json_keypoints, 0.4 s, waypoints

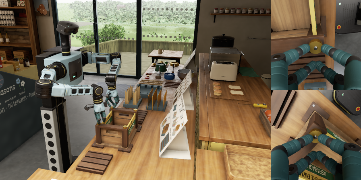R 415 -276 955, 7 5 -100, -59 81 0, 7, tips 19 -12 128, 19 11 129, -19 6 130, -19 -4 130. L 407 -9 952, 0 8 -100, -99 13 1, 18, tips 19 16 129, 19 -18 130, -19 -5 130, -19 5 131. Base. Camera 949 -1544 1676, -22 91 -35, 97 24 0
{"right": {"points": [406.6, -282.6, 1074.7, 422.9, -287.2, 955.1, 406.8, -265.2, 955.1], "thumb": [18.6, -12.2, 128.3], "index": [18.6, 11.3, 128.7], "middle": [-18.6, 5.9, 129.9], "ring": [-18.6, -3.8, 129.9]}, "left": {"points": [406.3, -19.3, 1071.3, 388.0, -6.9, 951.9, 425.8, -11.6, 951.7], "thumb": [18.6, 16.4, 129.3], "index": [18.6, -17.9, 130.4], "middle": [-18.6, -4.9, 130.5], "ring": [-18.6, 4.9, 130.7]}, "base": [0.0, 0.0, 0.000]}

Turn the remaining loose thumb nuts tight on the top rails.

{"right": {"points": [407.5, -285.0, 1072.0, 420.4, -292.9, 952.6, 416.4, -273.4, 952.5], "thumb": [18.7, 4.8, 120.3], "index": [18.6, -16.7, 111.7], "middle": [-18.6, -25.1, 107.9], "ring": [-18.6, 27.2, 106.9]}, "left": {"points": [409.5, -20.5, 1070.3, 406.6, -6.3, 950.7, 423.6, -16.7, 950.8], "thumb": [18.9, -3.1, 120.5], "index": [18.6, 13.7, 114.1], "middle": [-18.6, 27.5, 106.6], "ring": [-18.6, -29.2, 106.7]}, "base": [-0.1, 0.1, 0.000]}
